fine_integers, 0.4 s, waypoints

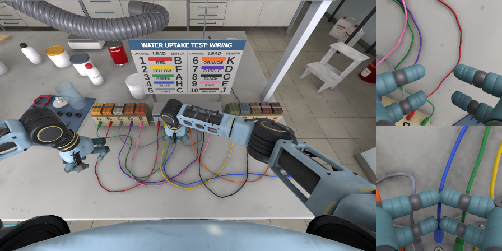R 468 54 24, 9 -1 -100, 0 100 -1, 0, tips 19 -6 109, 19 7 109, -19 8 109, -19 -9 109. L 319 339 131, 0 0 -100, -56 83 0, 28, tips 19 22 109, 19 -22 109, -19 -22 109, -19 22 109. Base. Head 0 56. Camera 125 3 644, 55 0 -83, 0 -100 0
46814,5361,2413,-23,30549,-196,0,1858,-603,10907,1857,746,10923,-1857,774,10915,-1857,-937,10901,31928,33866,13056,-9287,30008,-53,2840,1857,2238,10923,1857,-2221,10920,-1857,-2225,10920,-1857,2235,10922,0,0,0,-5,9802

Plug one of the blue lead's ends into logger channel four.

47040,5203,2185,-18,30505,-178,0,1858,-391,10769,1857,318,10677,-1857,359,10658,-1857,-607,10650,31917,33840,13066,-9289,30014,-50,2844,1857,2242,10917,1857,-2229,10910,-1857,-2233,10910,-1857,2242,10912,0,-7,2,-8,9792
